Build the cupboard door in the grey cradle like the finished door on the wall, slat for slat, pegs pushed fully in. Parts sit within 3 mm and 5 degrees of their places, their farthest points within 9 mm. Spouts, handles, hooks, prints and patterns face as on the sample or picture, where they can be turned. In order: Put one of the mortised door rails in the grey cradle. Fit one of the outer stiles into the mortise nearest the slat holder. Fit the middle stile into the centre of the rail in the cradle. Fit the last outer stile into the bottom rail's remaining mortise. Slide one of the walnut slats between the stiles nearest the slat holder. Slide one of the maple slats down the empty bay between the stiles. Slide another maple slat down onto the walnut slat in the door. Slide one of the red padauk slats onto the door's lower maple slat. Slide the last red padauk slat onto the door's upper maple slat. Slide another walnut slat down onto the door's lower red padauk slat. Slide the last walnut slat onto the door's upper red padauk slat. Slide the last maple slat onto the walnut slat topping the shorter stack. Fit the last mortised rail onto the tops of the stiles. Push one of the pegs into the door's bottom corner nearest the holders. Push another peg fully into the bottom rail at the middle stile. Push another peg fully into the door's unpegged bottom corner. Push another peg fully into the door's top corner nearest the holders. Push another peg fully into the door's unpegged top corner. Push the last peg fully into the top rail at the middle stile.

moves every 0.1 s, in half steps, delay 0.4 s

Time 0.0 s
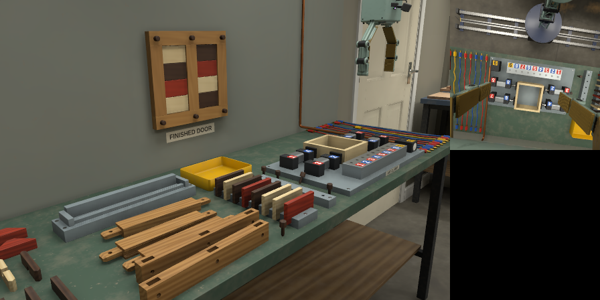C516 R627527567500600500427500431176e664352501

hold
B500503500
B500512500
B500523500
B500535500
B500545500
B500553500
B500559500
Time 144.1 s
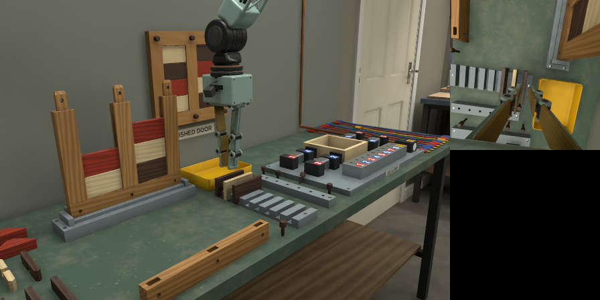C516 R502579507500600499431500573023e565410455

R502526496502502500500
R504532498
R502526498
R500518502
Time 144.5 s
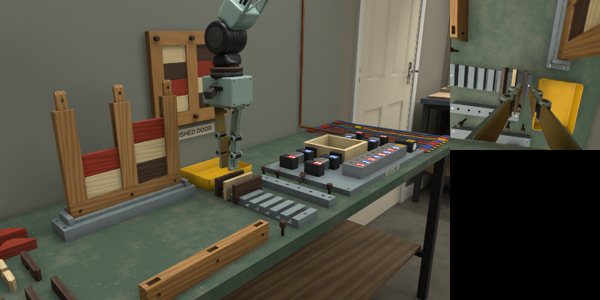C516 R502581507500600500431500573023e565411455

R500512500
hold
hold
hold
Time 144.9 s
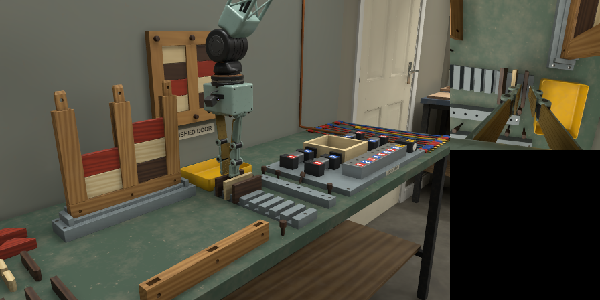C516 R502586507500600501432499573023e563413457

R500500500500500500477
hold
hold
hold
hold
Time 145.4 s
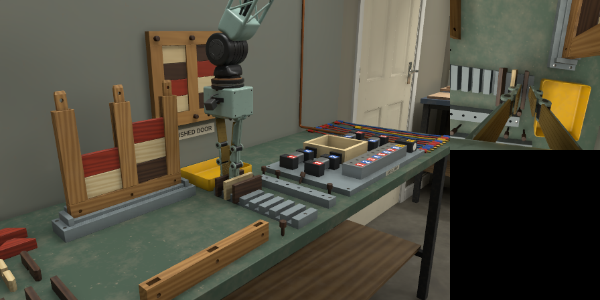C516 R502587507500600501432499573023e562414457

hold
R500496500
R500478500
R500456500
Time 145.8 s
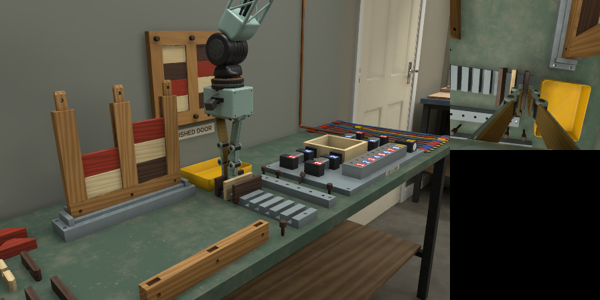C516 R502587507500600501432499573011e562414457

R496428496
R488410493498500500500
R477398487498500498500
R465400480496500496500
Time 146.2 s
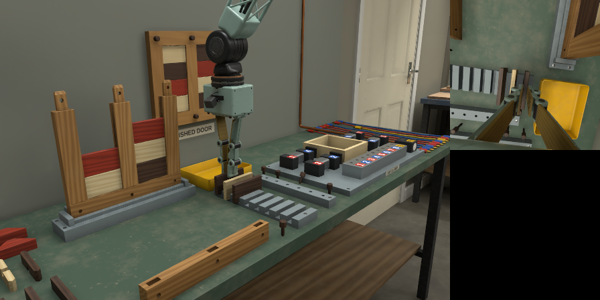C516 R502582507499600501432499573010e564411455

R451406471496500494500
R442412469496500496500
R434420463496500496500
R430428460496500496500
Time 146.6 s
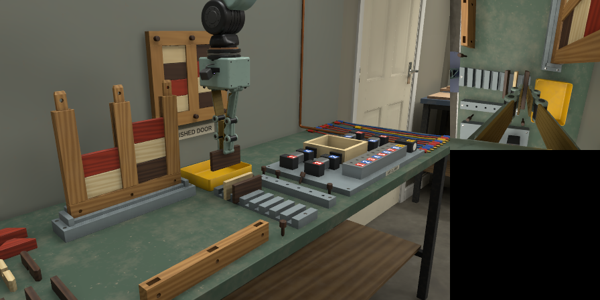C516 R498562504500600500432500573010e569402448

R424434458496500496500
R422434456496500496500
R420436454496502496500
R418436454496502496500
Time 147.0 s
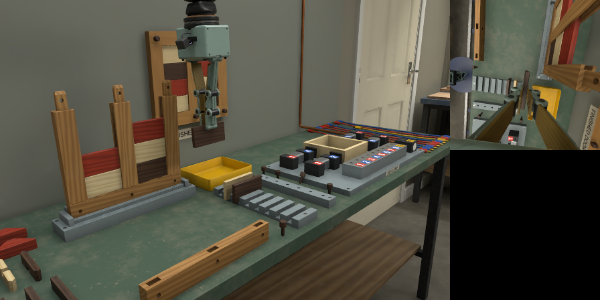C516 R483543495504600498432504573010e566400440

R420438456
R420438456498502498500
R420438454500502500500
R420438454
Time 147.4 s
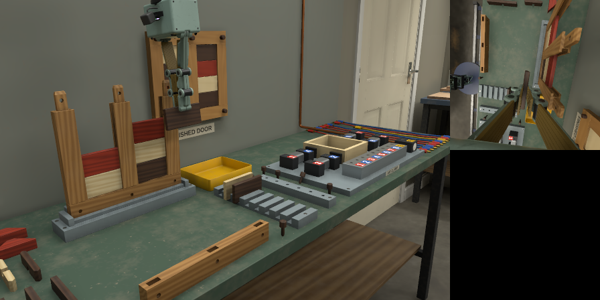C516 R466528486508600496433508574010e558404435

R420438456502500504500
R420438456
R420440456502498508500
R418444460503498510500
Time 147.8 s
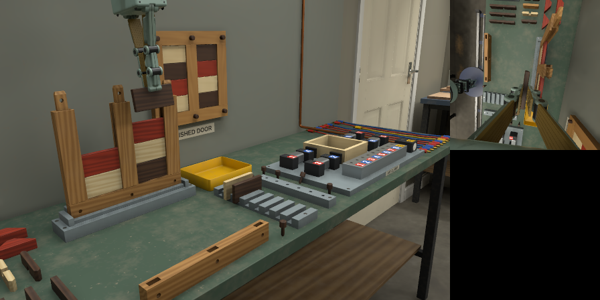C516 R450515477508600497434508574010e549410430

R423458470503498510500
R431478484501496510500
R450500499
R469512510500500504500
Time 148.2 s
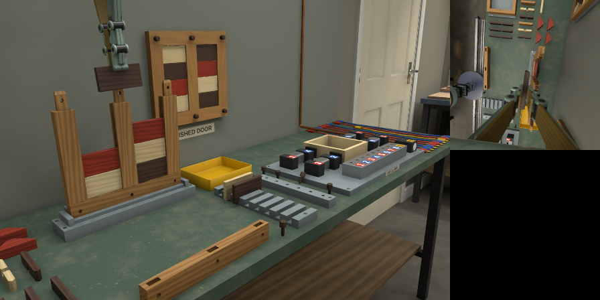C516 R435503469504600499433504574010e541417425

R483514511
R492510508
R496504504
hold
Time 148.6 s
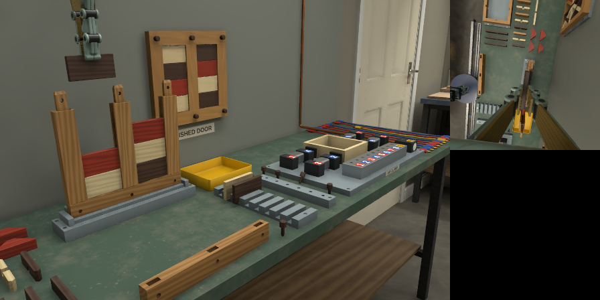C516 R424501467501600500431500573010e534425425

hold
hold
hold
R498516500500500502500
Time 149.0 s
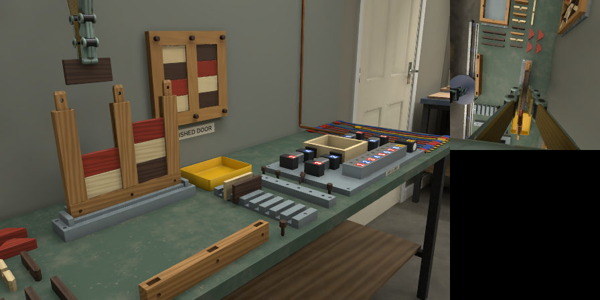C516 R423502469500600500432500573010e533427426

R498534502
R498550502
R498554500
R500544500
R500534500
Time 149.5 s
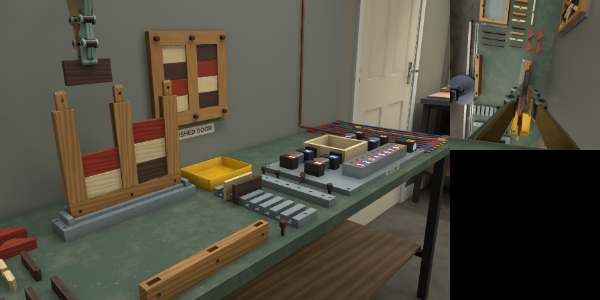C516 R423504469500600500432500573010e533426426

R500530500
R500536500
R500556500
R500576500
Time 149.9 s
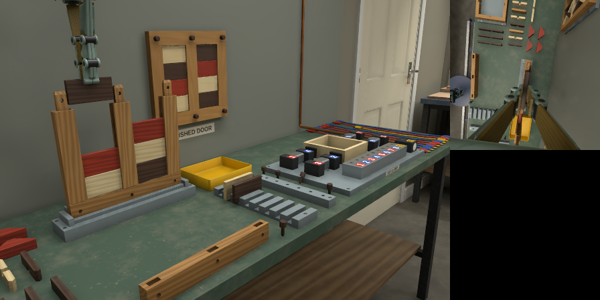C516 R423515469500600500432500573010e533426426

R500586500
R500580500
R500560500
R500542500
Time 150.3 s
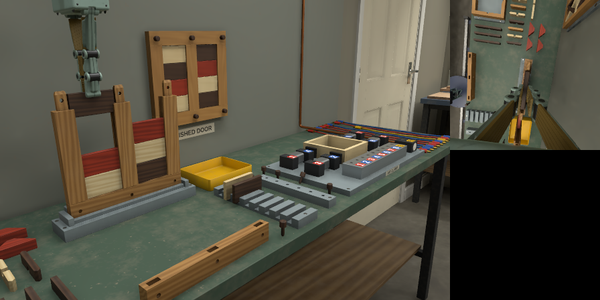C516 R423525469499600500432500573010e532428427

R500524500
R500516500502500500500
R500508500
hold
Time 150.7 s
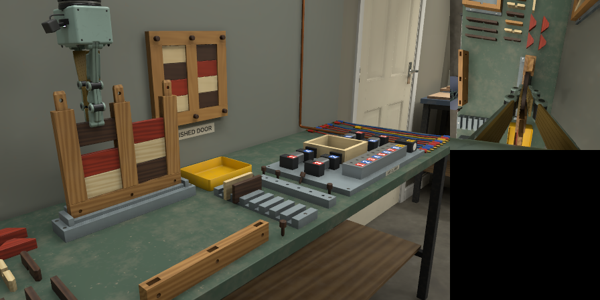C516 R423540469499600500432500573010e531430427

hold
R500500500498500500512
hold
R500500500500500500500
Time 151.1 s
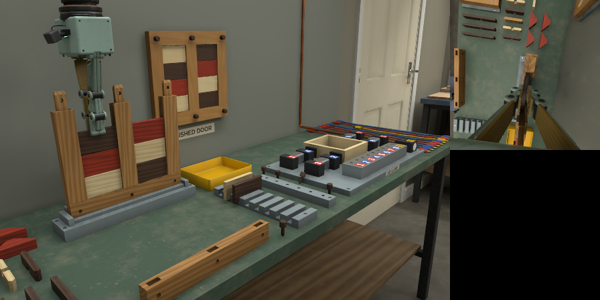C516 R423543469499600501432499573010e530431427

hold
R500500500
hold
R500496500
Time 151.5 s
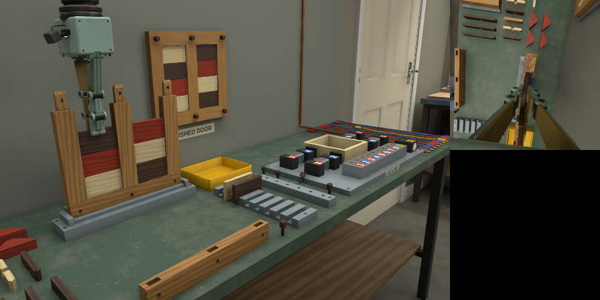C516 R423543469500600500432500573017e530431427

R500480500
R504462496
R523452475
R546456452
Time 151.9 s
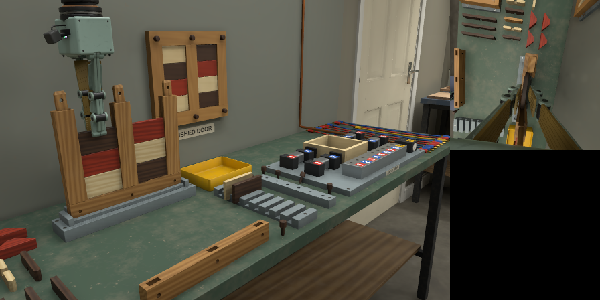C516 R423543469499600500432499573023e530431427

R567468437
R577486438
R590506457
R599520485498498496500
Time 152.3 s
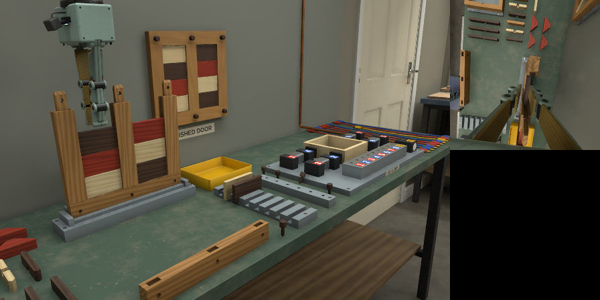C516 R429534462499600501432499573023e536422424

R597532515
R592540535496498496500
R588544547
R585544552
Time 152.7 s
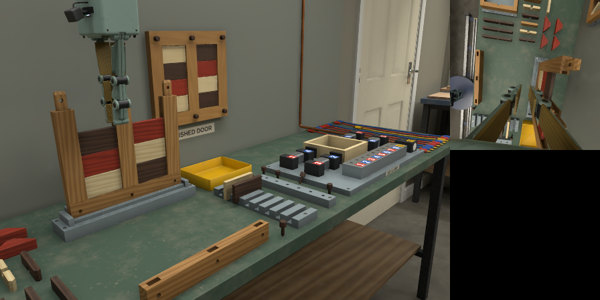C516 R449536455498600502431498572023e550404417

R583544554498500496500
R583544554
R583544554
R581544552
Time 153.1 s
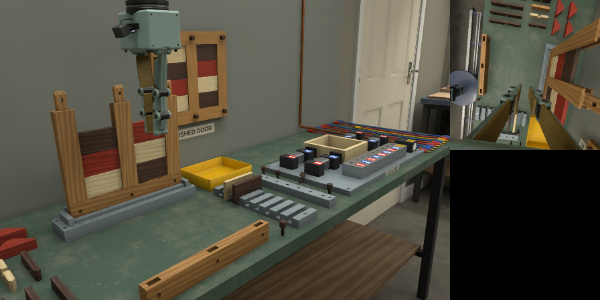C516 R465544463499600500431499572023e558399422

R581544552
R583544552
R583544552
R581546552
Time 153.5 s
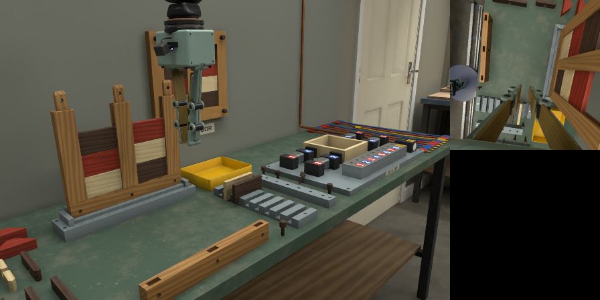C516 R483554475499600499430500572023e565397430

R578552550502502500500
R572558546
R556558535
R537554524502502498500
